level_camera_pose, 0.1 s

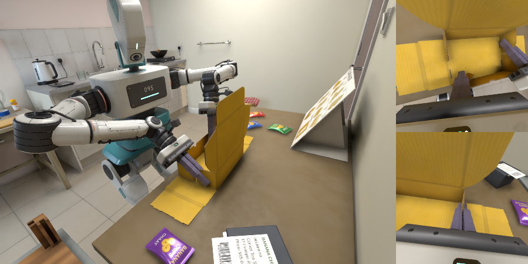R -3 424 482, 68 58 -44, -55 0 -84, 2. L 33 405 695, -3 94 -35, -53 -31 -79, 0. Camera 451, -3 45 89, 100 7 0
R499606370568558456445500416002 L508601424497594465447469421000

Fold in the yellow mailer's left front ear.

R499606370568558455445500417000 L517601431497594465447469421000
